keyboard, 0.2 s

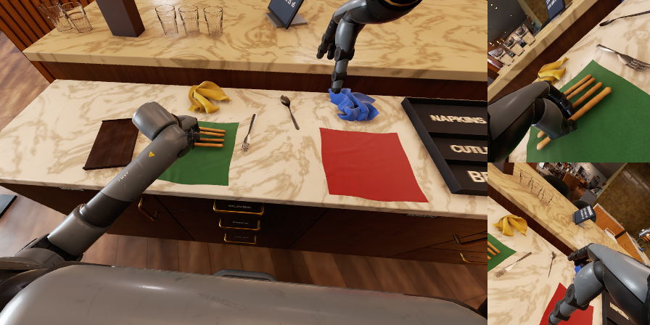R 173 213 370, 0 100 0, 8 0 100, 96, tips 17 -13 122, 29 106 123, 6 107 125, -18 107 121. L -171 507 428, 0 100 1, -14 1 -99, 8, tips 16 -34 124, 25 -59 124, 6 -58 125, -13 -55 121. Base. Head 5 56. Camera 529, 0 83 56, 100 0 0

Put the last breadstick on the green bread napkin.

L> w5 x8
